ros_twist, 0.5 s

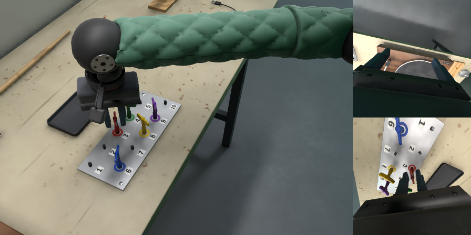R 953 -237 47, 7 -9 -99, 80 59 0, 20. L 753 201 212, 0 0 -100, 0 100 0, 110. Camera 632 128 576, 29 -60 -74, -90 -44 1

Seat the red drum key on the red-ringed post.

right_twist: {linear: {x: -0.001, y: -0.004, z: 0.123}, angular: {x: 0.00, y: 0.00, z: 0.00}}
right_gripper: {position: 0.061}
left_twist: {linear: {x: -0.001, y: 0.000, z: 0.001}, angular: {x: 0.00, y: 0.00, z: 0.00}}
left_gripper: {position: 0.110}
